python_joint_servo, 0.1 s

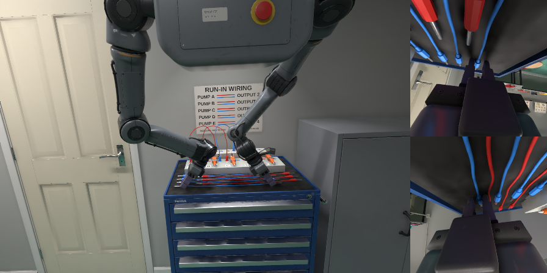R joints 59 3 -131 64 -75 -24 79, 348 -219 18, 2 -57 -82, 100 1 2, 21. L joints 15 16 -65 74 20 -97 -51, 353 192 18, 1 58 -82, -100 -2 -3, 21. Torso joints 781. Base. Camera -547 59 463, 97 2 -23, 1 -100 -5
right.servo_j([1.026, 0.045, -2.292, 1.124, -1.306, -0.418, 1.386])
right.gripper.move(0.021)
left.servo_j([0.258, 0.286, -1.133, 1.290, 0.357, -1.688, -0.884])
left.gripper.move(0.021)
torso.move(0.781)
base.move(0.000, 0.000, 0.000)

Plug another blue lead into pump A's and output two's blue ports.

right.gripper.move(0.000)
left.servo_j([0.260, 0.289, -1.141, 1.292, 0.360, -1.686, -0.878])
left.gripper.move(0.000)
